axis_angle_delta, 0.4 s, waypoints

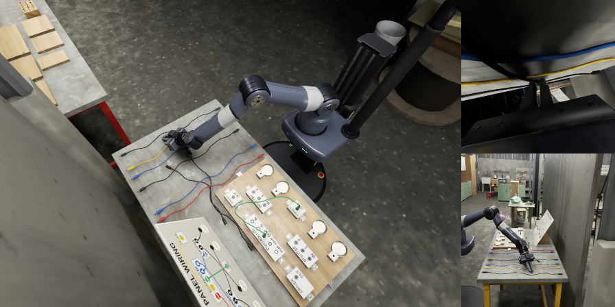R 688 -375 15, 33 -75 -57, 92 40 0, 10. Base. Camera 841 326 1008, -32 -39 -87, -80 60 3

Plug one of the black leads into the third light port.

position: 0.1 -0.8 3.5; rotation: -0.90 -0.33 0.29 1.8; gripper: 0.0
base: 0.0 0.0 0.0
